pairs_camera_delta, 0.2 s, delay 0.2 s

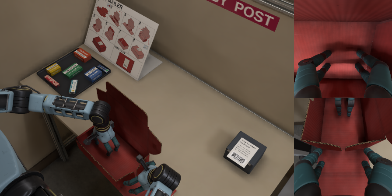R -26 298 1162, -40 22 89, 72 -52 45, 97, tips 18 -57 131, 19 57 131, -19 57 132, -19 -57 131. L -169 198 1288, 0 66 75, -70 -54 47, 58, tips 19 39 131, 19 -35 130, -19 -40 131, -19 39 130. Base. Camera 1919, 0 -65 -76

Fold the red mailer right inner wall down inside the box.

R: position x=+20 y=+21 z=-33 rotation rx=+0.5 ry=+0.1 rz=-2.1 grip=-12 thumb thumb_x=+0 thumb_y=+6 thumb_z=+0 index index_x=+0 index_y=-6 index_z=+0 middle middle_x=+0 middle_y=-4 middle_z=-1 ring ring_x=+0 ring_y=+4 ring_z=-1 | L: position x=-2 y=+6 z=+8 rotation rx=-0.1 ry=-0.2 rz=+0.1 grip=+10 thumb thumb_x=+0 thumb_y=+3 thumb_z=+0 index index_x=+0 index_y=-7 index_z=+0 middle middle_x=+0 middle_y=-1 middle_z=+0 ring ring_x=+0 ring_y=+3 ring_z=+0 | base forward=+0 left=+0 turn_left=+0.0
